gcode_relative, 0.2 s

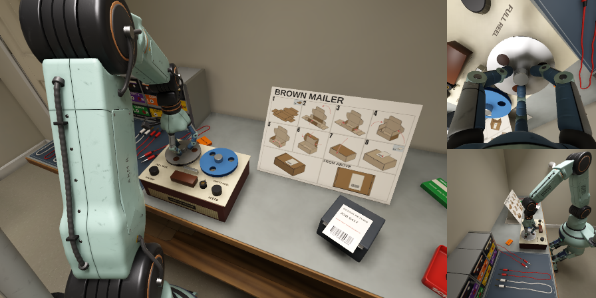R 407 140 945, -1 0 -100, 100 9 -1, 35, tips 0 -25 146, 22 13 146, -22 13 147. Base. Camera -108 -242 1454, 69 31 -65, 33 -94 -8

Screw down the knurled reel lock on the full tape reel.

G91 G1 X0.1 Y0.1 Z0.7 A0.0 B0.0 C23.1 S35.2
